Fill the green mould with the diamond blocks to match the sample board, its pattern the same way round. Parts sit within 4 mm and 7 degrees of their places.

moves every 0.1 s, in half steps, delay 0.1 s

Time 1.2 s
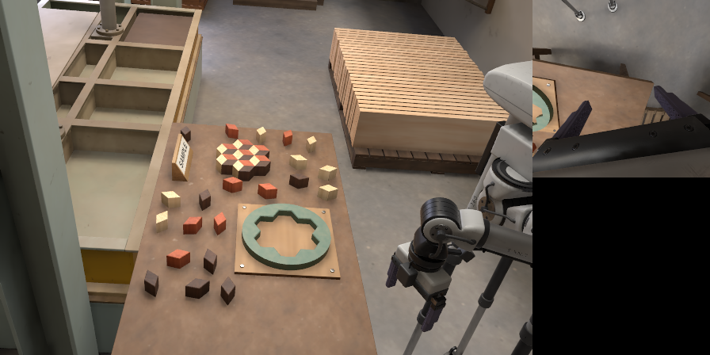C537 R586706420500600500540500408110e674661408

hold
B500499500
B500497500
B499494499
B499490498
B499487498
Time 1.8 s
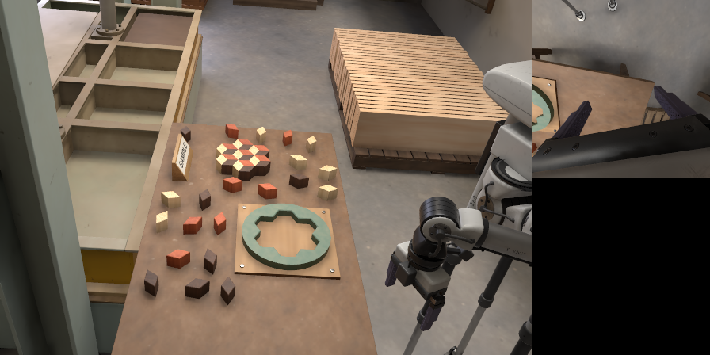C537 R586706421500600500540500408110e674661409

B499484498
B498481498
B498477497
B498474496
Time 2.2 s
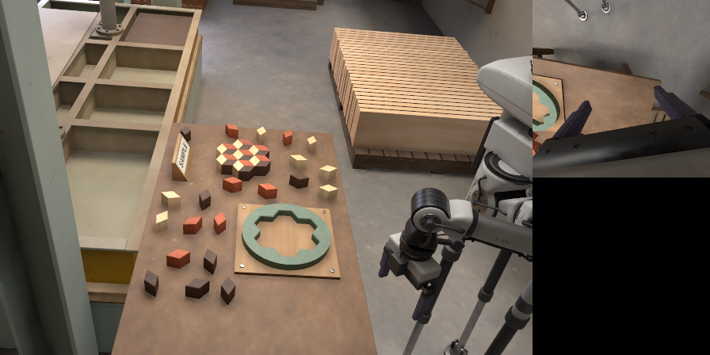C537 R583706428500600500539500408110e671661415

B498472496
B497470496
B497468496
B497465495
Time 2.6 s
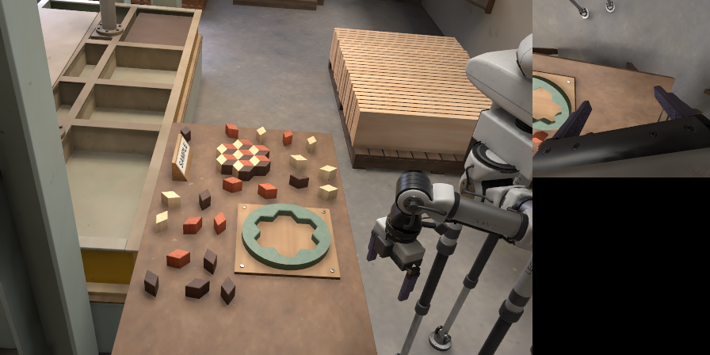C537 R578706441500600500538500408110e666661427

B497462495
B497460494
B496459494
B496458494
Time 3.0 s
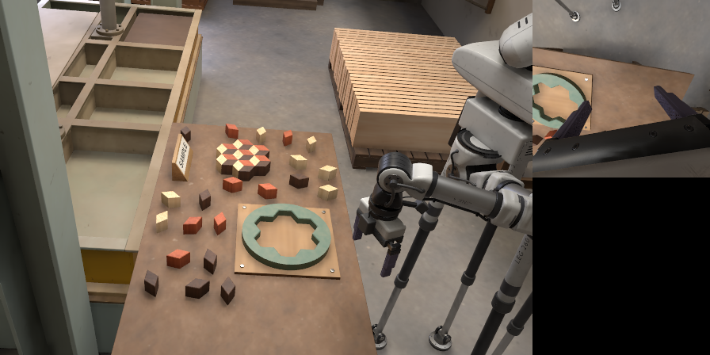C537 R572706458500600500537500407110e660661442

B496457494
B496455494
B496454494
B496453494
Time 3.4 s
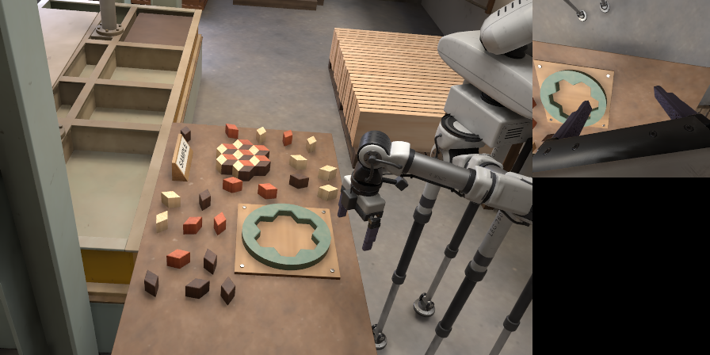C537 R566706477500600500535500406110e653661461

B496453493
B496453493
B496453493
B496453494
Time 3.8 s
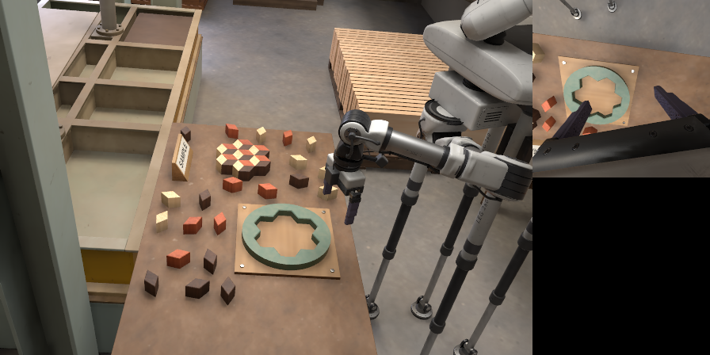C537 R558706499500600500533500406110e645661481

B496454494
B496455494
B496455494
B496456494
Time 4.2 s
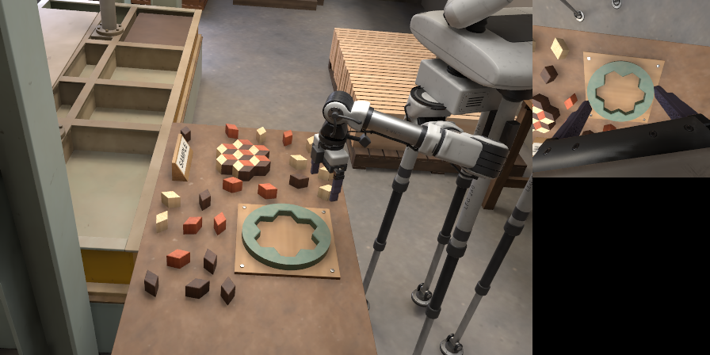C537 R552706521500600500532500405110e639661500

B496458494
B496460494
B496461495
B497463495
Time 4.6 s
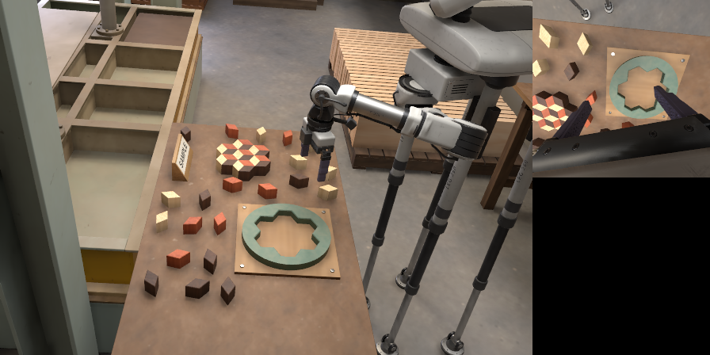C537 R546706540500600500530500405110e633661519

B497465495
B497468495
B497471496
B498473496
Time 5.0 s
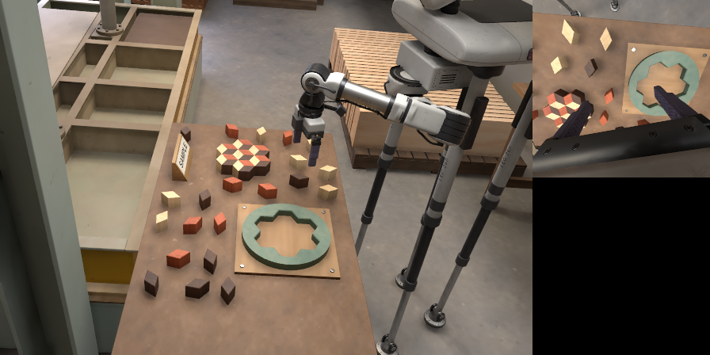C537 R542706557500600500529500404110e628661534

B498476497
B498479497
B499482498
B499485498
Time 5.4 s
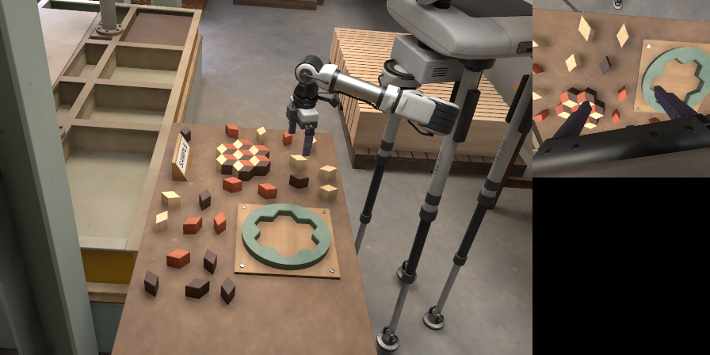C537 R539706569500600500528500404110e625661545

B499488498
B499491498
B500494499
hold
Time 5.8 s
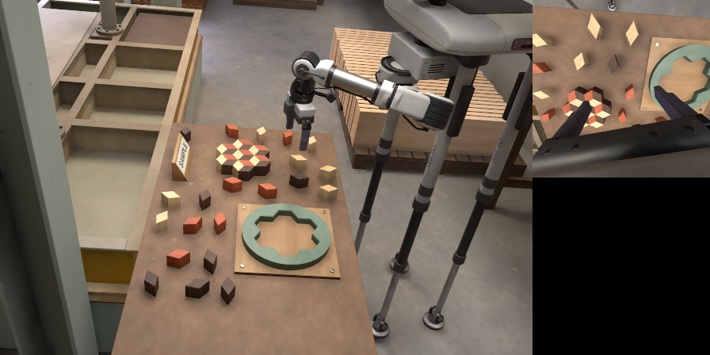C537 R538706575500600500527500404110e623661550

hold
hold
hold
hold
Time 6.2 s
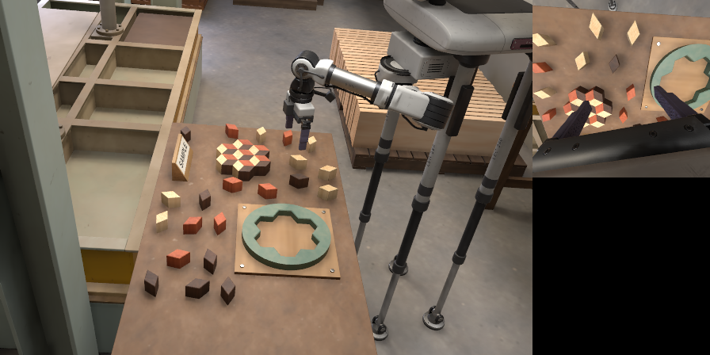C537 R537706575500600500527500404110e623661551

R500500503
R501500508500498500500
R500506526500496500500
R500512543500494500460
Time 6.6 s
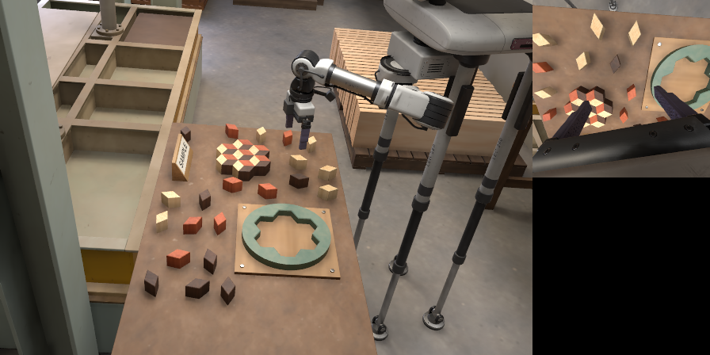C537 R538706576500600500528500404110e623661551

R501524564500490500460
R502536580500488500460
R503542588500486500460
R502544592500484500463e458508498
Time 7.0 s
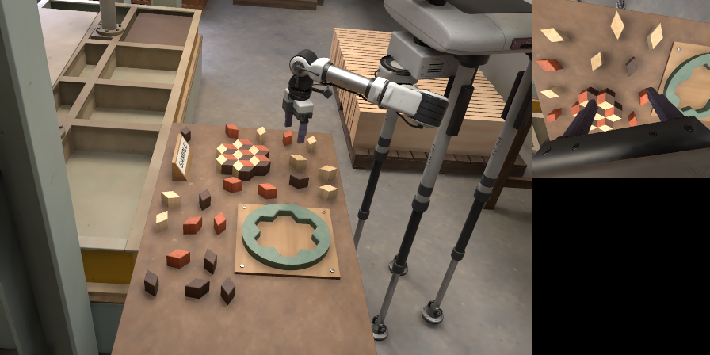C537 R538712590500600500535500406080e619660551

R502544595500484500500e445522496
R502544595502486501500
R501542594502486501500
R502542595500484500500
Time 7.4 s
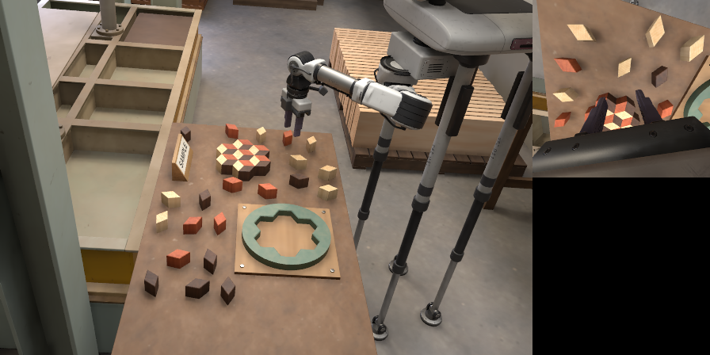C537 R539721610500600500545500411050e609662551

R502544595500484500500e421510515
R502544595502486501500e412532516
R502544592503486500500e412526523
R501542587500486500500e414510533
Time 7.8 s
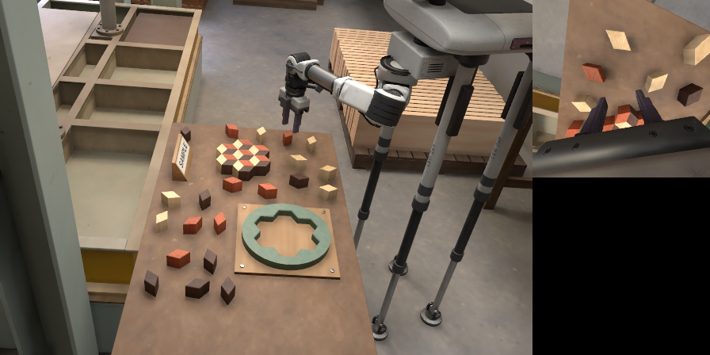C537 R539730630500600500554500416050e592664555

R501540571500488500500e429502534
R501540554502492501500
R501530531502496501500
R501518516
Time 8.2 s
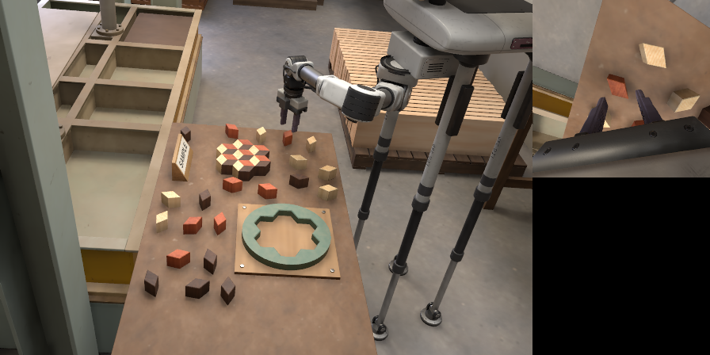C537 R540739644500600500561500421050e577665562

R499506504500498500500
R499502502
hold
hold
R500508500
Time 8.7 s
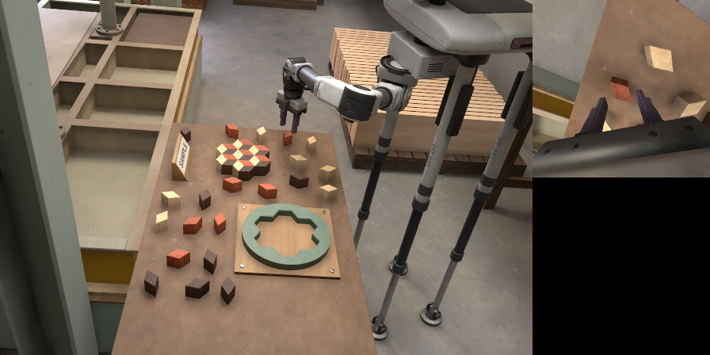C537 R540740645500600499562500421050e574666563

R501518498500502500500
R501526498
R501526498501502498500
R500520500
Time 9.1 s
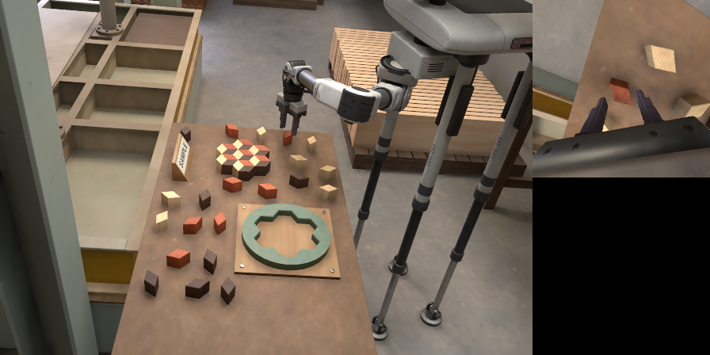C537 R540743645500600500561500421050e574667563

R498512499
hold
hold
R500500500500500500460
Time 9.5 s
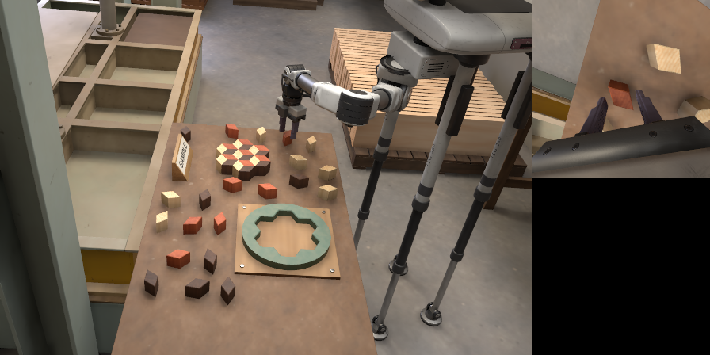C537 R540746645501600500560500420050e573669563

R500500500500500500460
R500500500500500500460
R500500500500500500460
R500500500500500500470
hold
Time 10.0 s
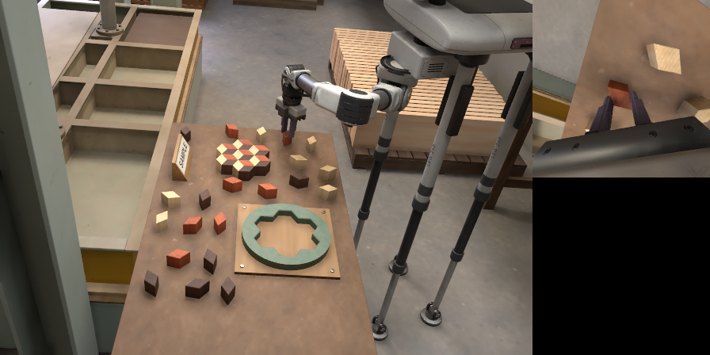C537 R540746645501600500560500420030e573669563

R500498500
R501486498
R501468496500498500500
R503442487500492500500
R503422470500486500500
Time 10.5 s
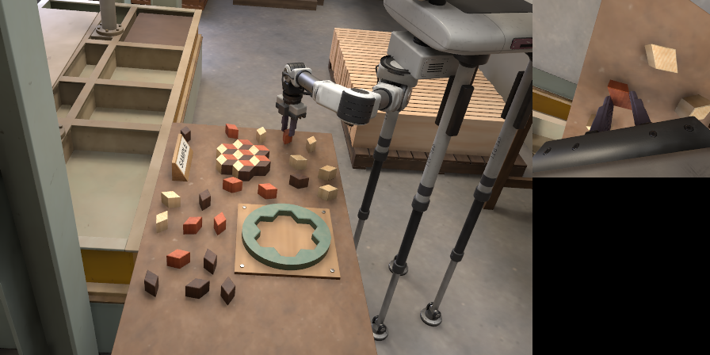C537 R540743644501600500561500421030e575668562

R505422444500478500500
R508436418500470500500
R510462399500464500500
R508486390500460500500
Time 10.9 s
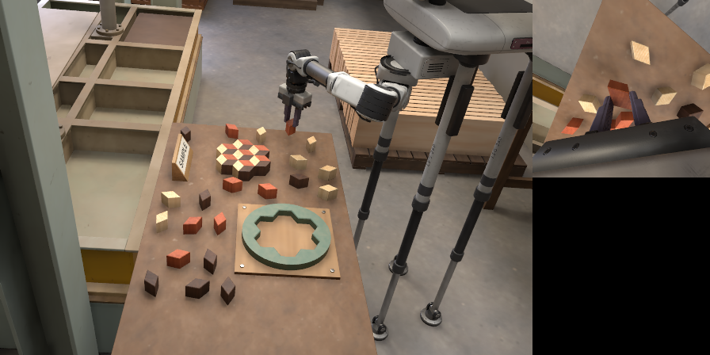C537 R541728633500600500572500431030e589662557

R508498385498460499500
R508502385498460499500
R508502385500460500500
R511500385500460500500
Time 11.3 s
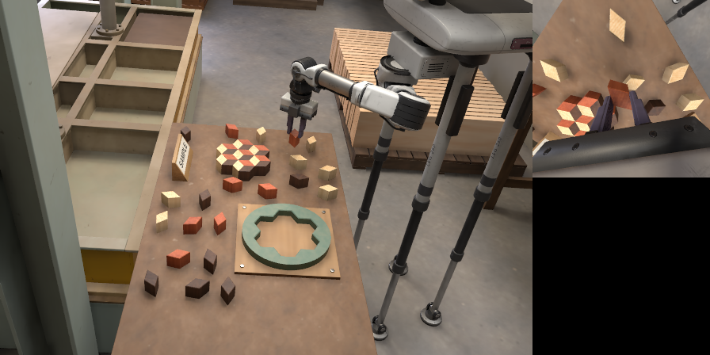C537 R542726610500600500589500454030e610663551

R511500385498460499500
R509500386497460500500
R507500386499460502500
R508500385500460500500e549498505
